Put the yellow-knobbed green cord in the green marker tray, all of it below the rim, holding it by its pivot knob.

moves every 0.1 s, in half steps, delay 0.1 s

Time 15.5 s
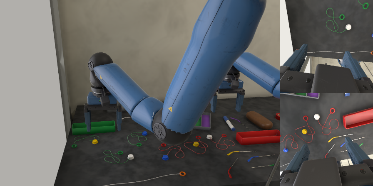C520 R587604481500600500600500506094e625560413 L468604441500600500600500506094e520570385

hold
B502501500
B506504500
B512508500
B519512500
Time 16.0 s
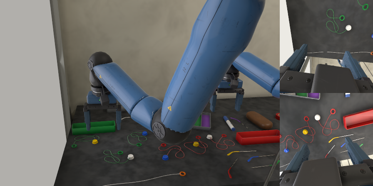C520 R586604482500600500600500506094e624560414 L468604442500600500600500506094e519570386

B524515500
B528518500
B530520500
B532520500
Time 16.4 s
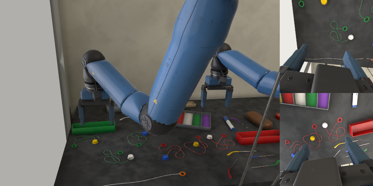C520 R578604494500600500600500506094e618560423 L459605454500600500600500506094e512570396

B532520500
B531520500
B528518500
B524515500
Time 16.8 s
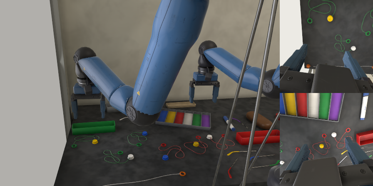C520 R568604507500600500600500506094e608560437 L450605467500600500600500506094e502570409

B520513500
B515510500
B508505500
hold
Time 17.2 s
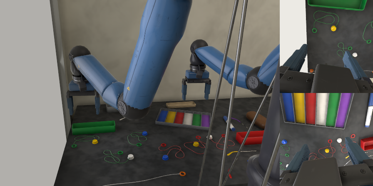C520 R562605515500600500600500506094e601560445 L444605475500600500600500506094e496570418

hold
hold
hold
hold
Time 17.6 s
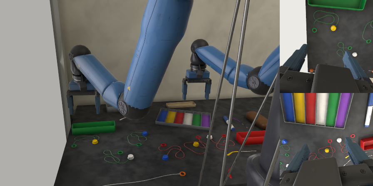C520 R563604514500600500600500506094e601560446 L444604474500600500600500506094e496570418

hold
hold
hold
hold
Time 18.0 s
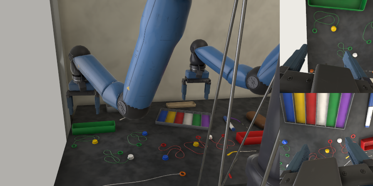C520 R562605515500600500600500506094e601560446 L444605475500600500600500506094e496570419

L509512508500500500460
L516530522500500500460
L522552531500500500460
L526564536500500500460
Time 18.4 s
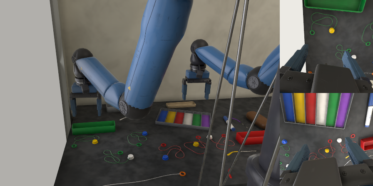C520 R563604514500600500600500506094e601560446 L446609478500600500600500506083e497570419

L521554529502500500470
L513532517
L507514507
R500498498
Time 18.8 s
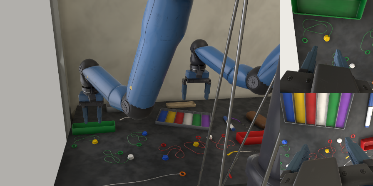C520 R563605515500600500600500506094e601560446 L450619483500600500600500506046e498570420

L500500500500500500500
hold
hold
hold
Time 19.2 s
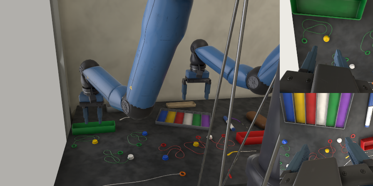C520 R563604514500600500600500506094e601560446 L450620483500600500600500506046e499570420

R500504500 L500502498
R500518498e500518500 L500516498e500518500
R500532498e500536500 L500534500e500536500
R500540500e500544500 L500542500e500544500
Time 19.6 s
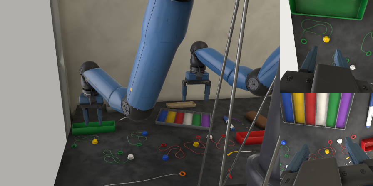C520 R563608514500600500600500506094e601561446 L450623483500600500600500506046e499571420

R500538502e500540502 L500538502e500542500
R500528500e500530500 L500526500e500530500
hold
hold
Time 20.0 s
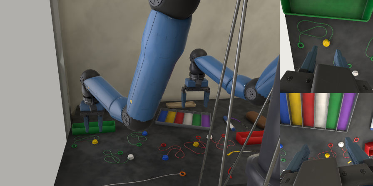C520 R563615515500600500600500506094e601570446 L450630483500600500600500506046e499580420

hold
hold
hold
L500520502
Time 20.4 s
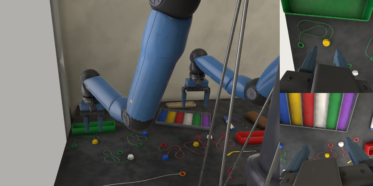C520 R563614514500600500600500506094e601570446 L450629483500600500600500506046e499580420

L500540502
L500552500
L502556500
L502544500
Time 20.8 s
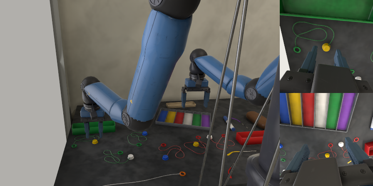C520 R563614514500600500600500506094e601570446 L450638483500600500600500506046e499580420

L500526500
L500512500
hold
hold
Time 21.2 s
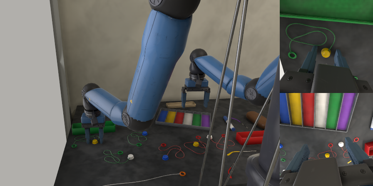C520 R563614514500600500600500506094e601570446 L450644483500600500600500506046e499580420

L500498498500500500472
hold
hold
hold
hold
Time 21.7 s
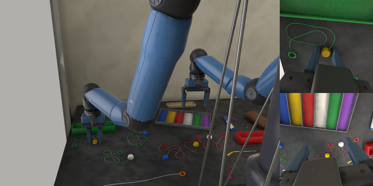C520 R563614514500600500600500506094e601570446 L450644483500600500600500506026e499580420

hold
hold
L500500500500500500494
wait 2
L498478500
L495454497
L487430493507500505500
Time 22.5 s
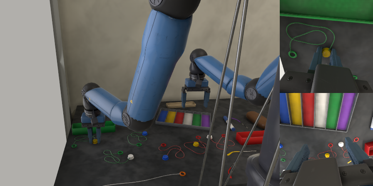C520 R563614514500600500600500506094e601570446 L450642483500600500600500506023e499580420

L478412487515500509500
L473406482520500512500
L469406482524498515500
L467406481526498515500
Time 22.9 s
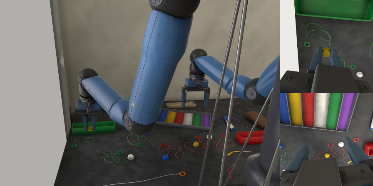C520 R563614514500600500600500506094e601570446 L446624481494599510600506507023e500582415

L465406483526500515500
L464406485527500518500
L466404485527498518500
L471402484527498516500
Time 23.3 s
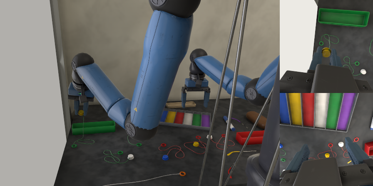C520 R563614514500600500600500506094e601570446 L438603477481594529598516510023e501583410

L474400487527500516500
L476398489527500518500
L477398491529500518500
L481398492529500518500
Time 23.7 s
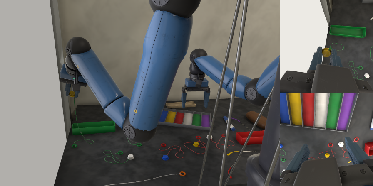C520 R563614514500600500600500506094e601570446 L433581474470583548595526515023e500583408

L485396495529498518500
L487394495529498516500
L490398498529500516500
L494418499524500515500
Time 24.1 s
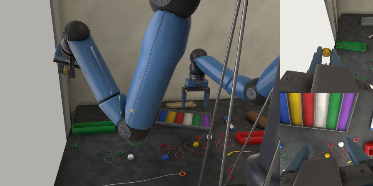C520 R563614514500600500600500506094e601570446 L429558473459565564591535522023e495582408

L498442500516500509500
L500458500513500507500
L499466506509500506500
L499460526504498503500
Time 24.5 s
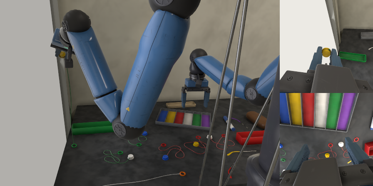C520 R563614514500600500600500506094e601570446 L428544472454552572588539528023e492581409

L500448549498498500500
L499442557494498499500
L499446555494496499500
L500460549496496499500
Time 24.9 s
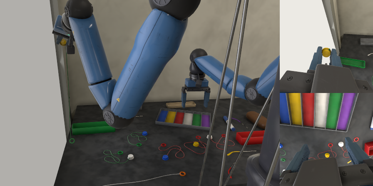C520 R563614514500600500600500506094e601570446 L428533481453552571587540529023e483575419

L502474543496498499500
L502486541496498499500
L502496541496496499500
L501500545498496502500
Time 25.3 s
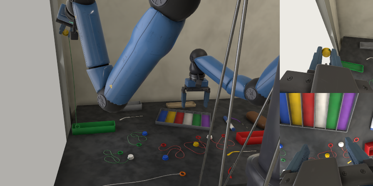C520 R563614514500600500600500506094e601570446 L428527492452555568587540529023e479569430

L501500547496496501500
L499498545
L500498539496498499500
L502498523498498500500
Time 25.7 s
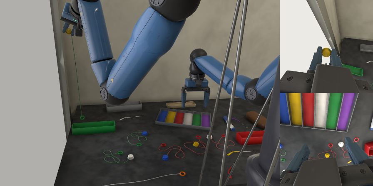C520 R563614514500600500600500506094e601570446 L428527502450557565586541531023e480566437

hold
hold
hold
hold
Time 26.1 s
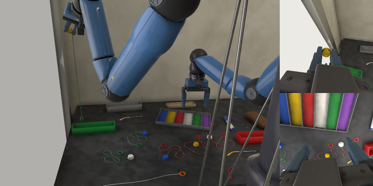C520 R563614514500600500600500506094e601570446 L428527505449557564586541531023e481565439

hold
L500500500
hold
hold
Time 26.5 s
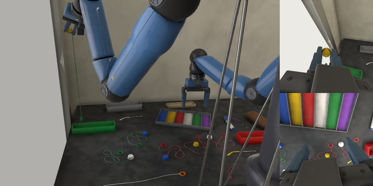C520 R563614514500600500600500506094e601570446 L428527505449557564586541531023e481565439

L502516498496500497500
L504534499493500495500
L514548503489500492500
L526558503488500489500
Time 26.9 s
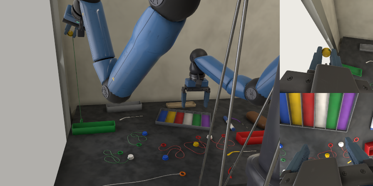C520 R563614514500600500600500506094e601570446 L428531504451560563587540530023e482566438

L544570505486500489500
L558576507484500487500
L566580509482498486500
L567584509482500486500
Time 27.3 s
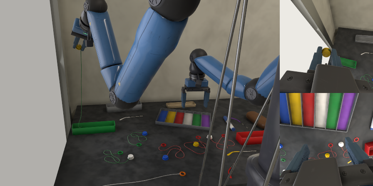C520 R563614514500600500600500506094e601570446 L437546506456570556590535526023e489570436

L567584509482500486500
L566584509483500484500
L566584509483500484500
L560584508482500486500
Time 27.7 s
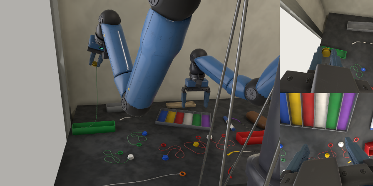C520 R563614514500600500600500506094e601570446 L452565508464582545593529522023e498575433

L524582501482500486500
L485582495482500486500
L453580491483500484500
L433580489482500486500
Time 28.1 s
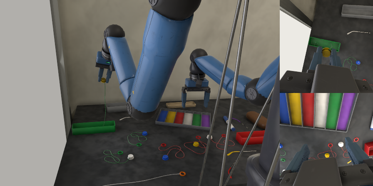C520 R563614514500600500600500506094e601570446 L458583509473590534596521519023e501577430

L427580487484500487500
L427580487484498487500
L429578488484498489500
L439578490484500489500
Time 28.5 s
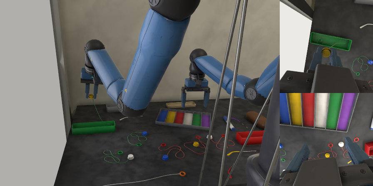C520 R563614514500600500600500506094e601570446 L442602506484596521598513517023e493574432

L478580500482500488500
L516578509484500489500
L538566516486500489500
L542548516489500492500
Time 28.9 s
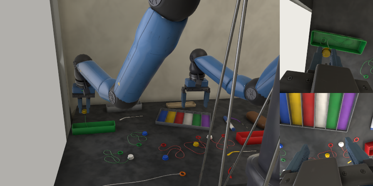C520 R563614514500600500600500506094e601570446 L437620506493599508599505516023e487569437

L527524509
L510506502
hold
hold
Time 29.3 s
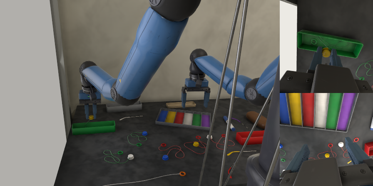C520 R563615514500600500600500506094e601570446 L442626508497600503599502516023e488568439

hold
hold
L513514505496500497500
L527532507493500495500
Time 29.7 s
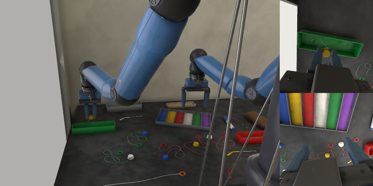C520 R563614514500600500600500506094e601570446 L442626508497600504599502516023e488568439

L533542509
L531548506498500498500
L522546502
L512536502
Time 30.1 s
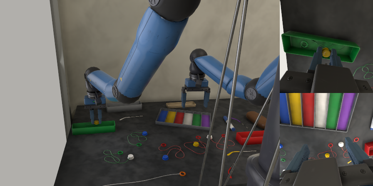C520 R563614514500600500600500506094e601570446 L449635510500600500599500516023e490567442

L506526501
L502516500
hold
hold
